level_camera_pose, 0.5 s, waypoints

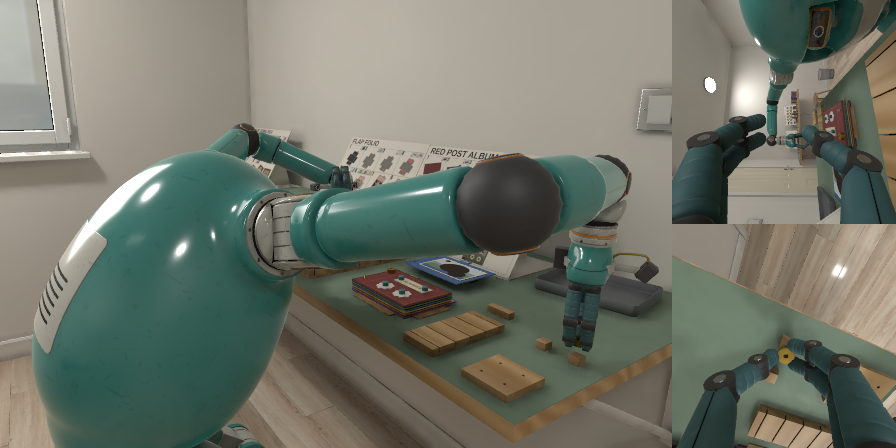R 366 333 667, 1 100 2, -52 2 -85, 8, tips 0 -13 145, 12 12 147, -12 12 147. L 17 204 1164, 1 -3 -100, 9 100 -3, 39, tips 0 29 146, 12 -28 146, -12 -28 147. Base. Camera 378, 0 24 97, 100 0 0
R591583417501600502448502415008t500500500i500500500m500500500 L504551541501497400509600497039t500500500i500500500m500500500 B500500500

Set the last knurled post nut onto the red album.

R576573432500600502536502407000t500509496i500492496m500492497
